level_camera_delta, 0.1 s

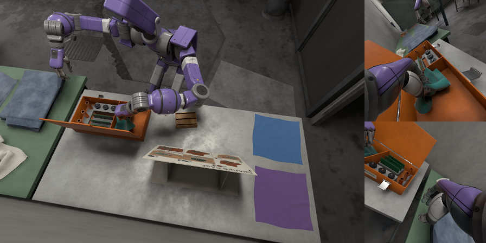R -609 801 706, 0 100 0, -21 0 -98, 30, tips 15 24 124, 24 69 125, 7 70 126, -10 40 66. L -281 875 479, -4 100 1, 99 4 -15, 0, tips 15 -38 124, 23 -51 125, 6 -50 124, -10 -43 56. Base. Camera 955, 1 89 46, 100 -1 0

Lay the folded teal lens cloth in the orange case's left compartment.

R500500500500500500501t500500500i500501500m500501500r500499499 L512509498500499500500t503468484i496517492m498514492r500501501
